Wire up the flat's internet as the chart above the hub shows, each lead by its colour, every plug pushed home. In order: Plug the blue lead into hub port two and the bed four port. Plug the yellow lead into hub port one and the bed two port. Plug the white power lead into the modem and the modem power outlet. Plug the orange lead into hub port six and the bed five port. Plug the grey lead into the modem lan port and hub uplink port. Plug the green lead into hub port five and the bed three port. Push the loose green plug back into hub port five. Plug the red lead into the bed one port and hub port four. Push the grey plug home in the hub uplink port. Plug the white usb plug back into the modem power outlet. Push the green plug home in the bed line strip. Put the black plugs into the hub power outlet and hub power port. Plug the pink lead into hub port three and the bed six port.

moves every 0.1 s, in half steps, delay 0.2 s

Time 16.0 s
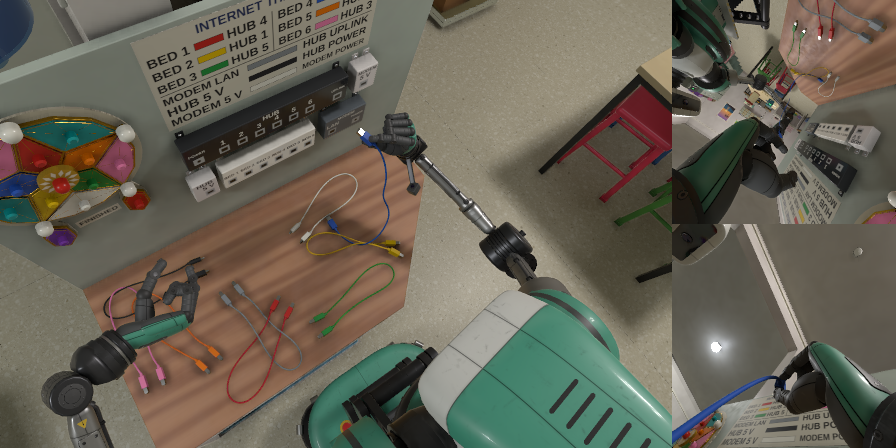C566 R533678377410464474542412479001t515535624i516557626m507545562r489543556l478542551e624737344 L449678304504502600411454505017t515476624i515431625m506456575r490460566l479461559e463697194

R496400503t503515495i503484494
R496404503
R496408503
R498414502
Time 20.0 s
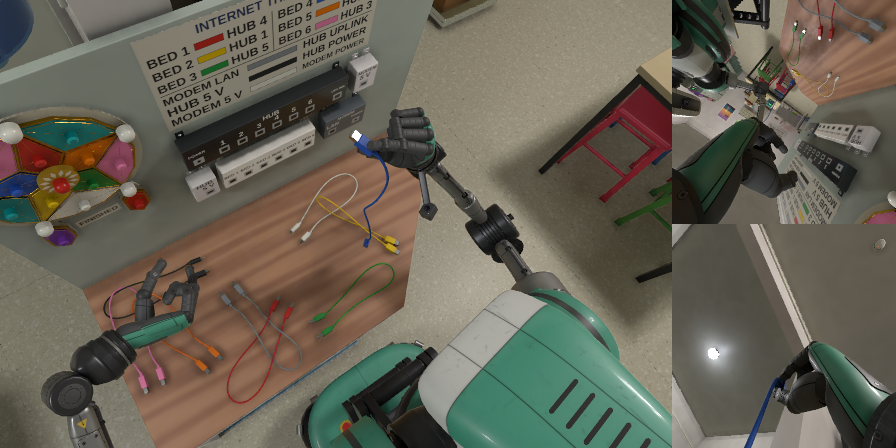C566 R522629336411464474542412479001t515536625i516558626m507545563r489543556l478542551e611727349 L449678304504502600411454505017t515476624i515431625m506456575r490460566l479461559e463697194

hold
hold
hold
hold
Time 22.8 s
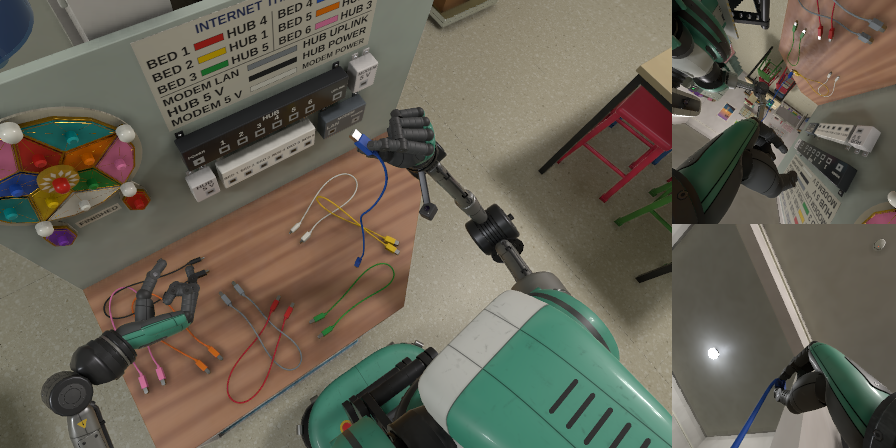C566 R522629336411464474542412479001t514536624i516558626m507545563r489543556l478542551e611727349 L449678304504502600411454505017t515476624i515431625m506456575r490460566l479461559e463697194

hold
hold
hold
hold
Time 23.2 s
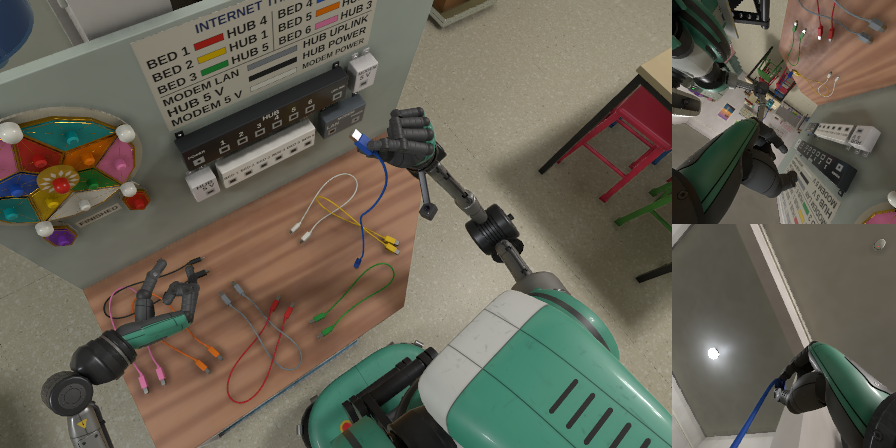C566 R522629336411464474542412479001t514536624i516558626m507545563r489543556l478542551e611727349 L449678304504502600411454505017t515476624i515431625m506456575r490460566l479461559e463697194

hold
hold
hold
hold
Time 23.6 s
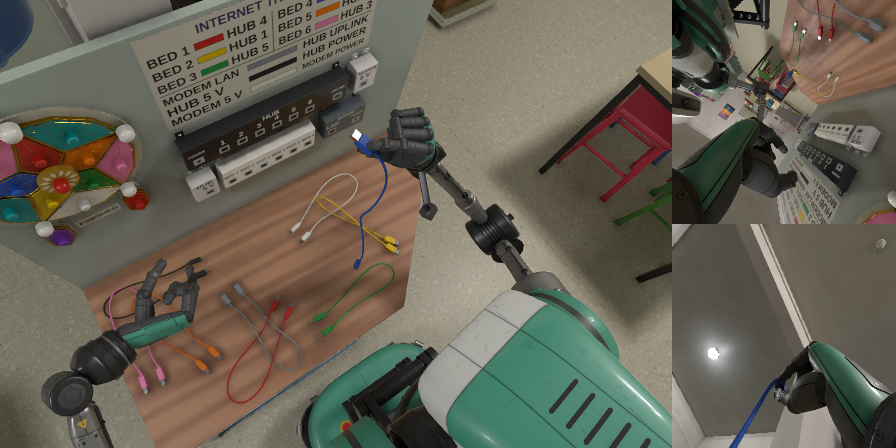C566 R522629336411464474542412479001t514536624i516558626m507545563r489543556l478542551e611727349 L449678304504502600411454505017t515476624i515431625m506456575r490460566l479461559e463697194

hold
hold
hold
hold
L502500502500500498500
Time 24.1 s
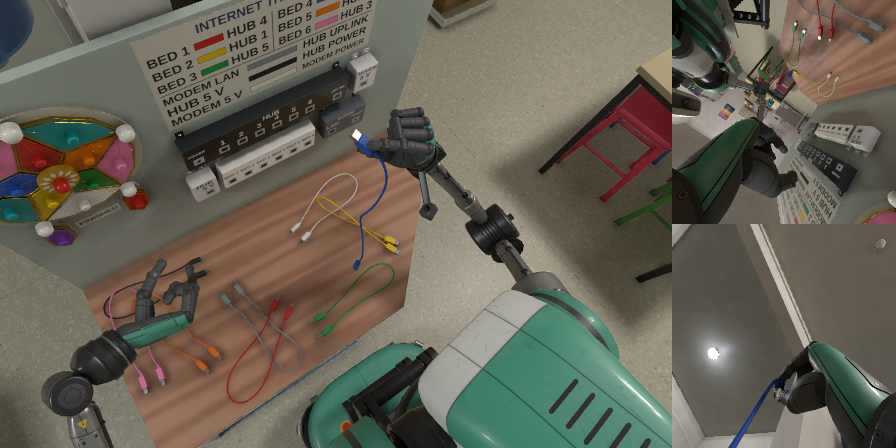C566 R522629336411464474542412479001t514536624i516558626m507545563r489543556l478542551e611727349 L449678304504502600411454505017t515476624i515431625m506456575r490460566l479461559e463697194

L510502513506500489500
L518508526515500480500
L521512535522496468500
L526520541522494458500
L535552543515488453500
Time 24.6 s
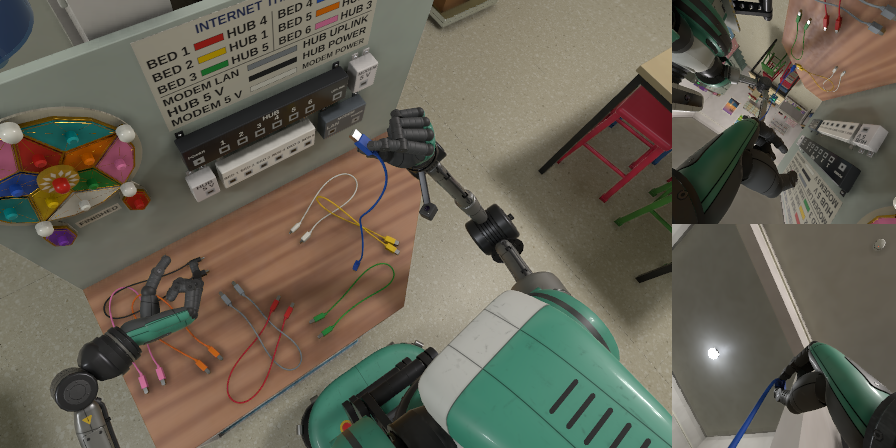C566 R522629336411464474542412479001t514536624i516558626m507545563r489543556l478542551e611727349 L451679308504495600407463502017t515476624i515431625m506456575r490460566l479461559e464697192

Rt503515495 L545582542505484451500
L552598537495482452500
L553600532489480453500
L551594529483478454500
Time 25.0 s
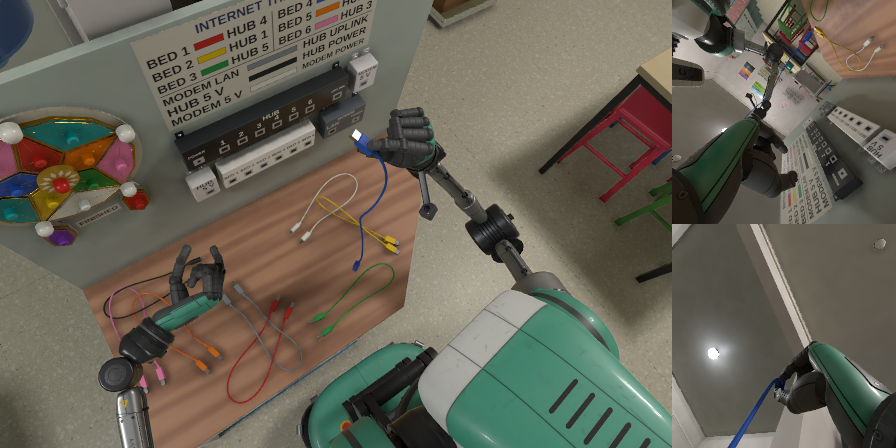C566 R522629336411464474542412479001t514536624i516558626m507545563r489543556l478542551e611727349 L458691317491488599400496491017t515476624i515431625m506456575r490460566l479461559e466696189

L547586527479478455500
L540580526477476457500
L534574525473476457500
L532568525470478460500
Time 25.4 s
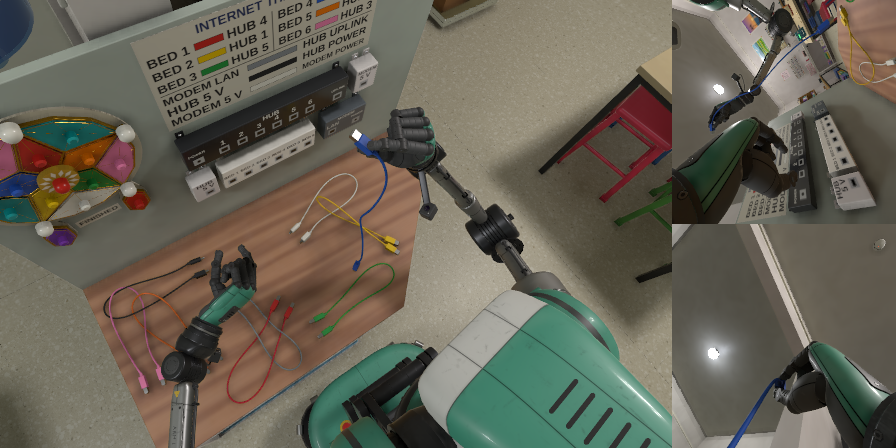C566 R522629336411464474542412479001t514536624i516558626m507545563r489543556l478542551e611727349 L468711323474506596407526473017t515476624i515431625m506456575r490460566l479461559e466699189

L533562529468480460500
L542550534468486464500
L550540535471490466500e508602537
L558524538471494466500e516618552
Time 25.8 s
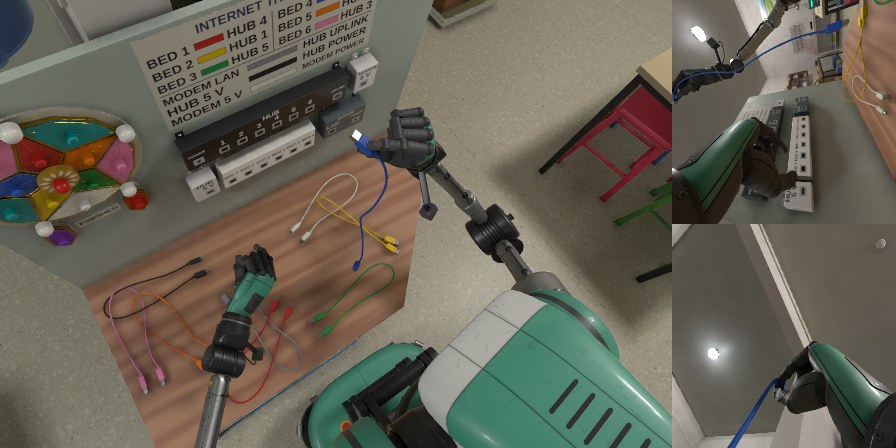C566 R522629336411464474542412479001t514536624i516558626m507545563r489543556l478542551e611727349 L474727329465536587423543452017t515476624i515431625m506456575r490460566l479461559e464709194

L569514540466500463500e519610574
L572500538466502461500e513574583
L566502524463502459500
L554506506462504461500
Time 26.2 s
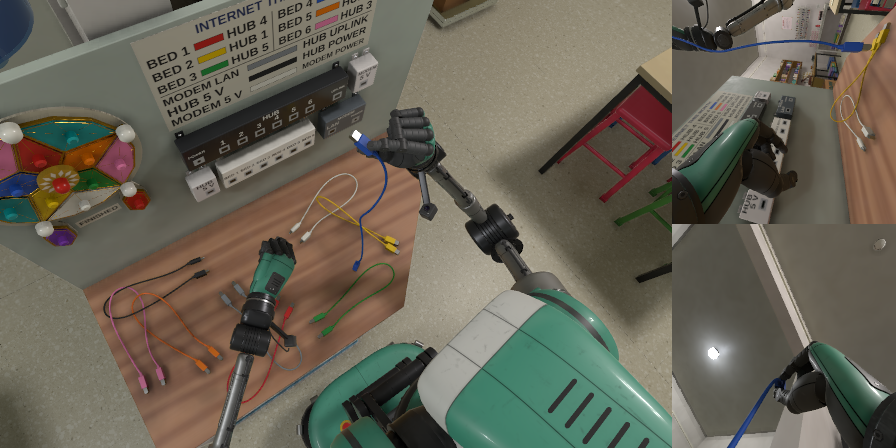C566 R522629336411464474542412479001t514536624i516558626m507545563r489543556l478542551e611727349 L488733337476562575437549440017t515476624i515431625m506456575r490460566l479461559e468730208

L543510491462506461500
L533514489460504462500
L524520496460502462500
L519526505458500464500
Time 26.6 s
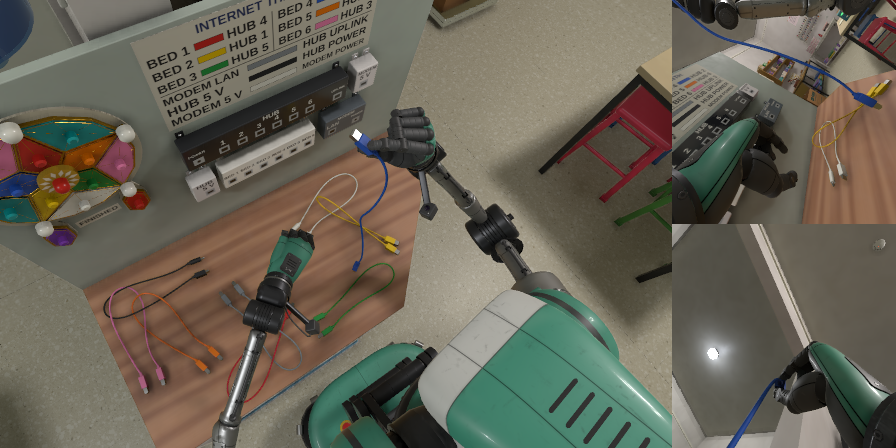C566 R522629336411464474542412479001t514536624i516558626m507545563r489543556l478542551e611727349 L500735337499584555449547428017t515476624i515431625m506456575r490460566l479461559e467732218

L518530513456500466500
L525532518457502468500
L536530521457504470500
L546526521455506472500
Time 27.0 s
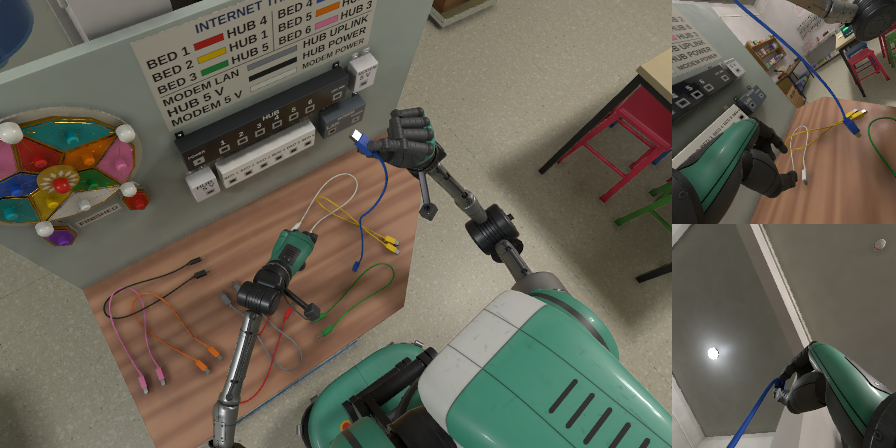C566 R522629336411464474542412479001t514536624i516558626m507545563r489543556l478542551e611727349 L505741337522594527460534415017t515476624i515431625m506456575r490460566l479461559e468734229

L555522518454510475500
L560518511456514478500
L559512501461516484500
L553508490470514488500
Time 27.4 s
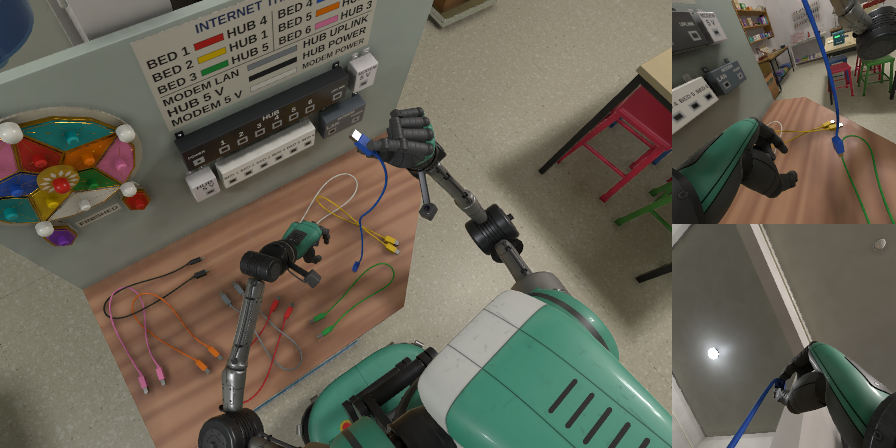C566 R522629336411464474542412479001t514536624i516558626m507545563r489543556l478542551e611727349 L516747340542591495460513409017t515476624i515431625m506456575r490460566l479461559e473734245

L548504481481512493500
L535502480489508496500
hold
L504500497500502500500
